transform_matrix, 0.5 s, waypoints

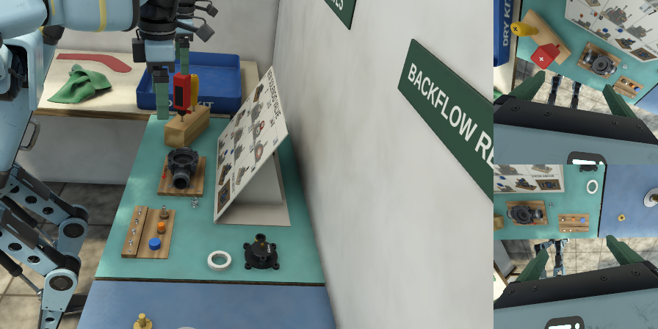R 379 -371 352, 0 0 -100, 0 -100 0, 110. L 462 -9 294, 0 0 -100, 0 -100 0, 110. Base. Camera 330 -1138 703, 24 81 -54, 97 -24 8
right matrix: 1.000 0.000 0.001 0.379 0.000 -1.000 0.000 -0.371 0.001 0.000 -1.000 0.352; gripper: 0.110
left matrix: 1.000 0.001 0.000 0.462 0.001 -1.000 0.000 -0.009 0.000 0.000 -1.000 0.294; gripper: 0.110
base: 0.000 0.000 0.000

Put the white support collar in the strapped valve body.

base: 0.010 0.007 -0.056
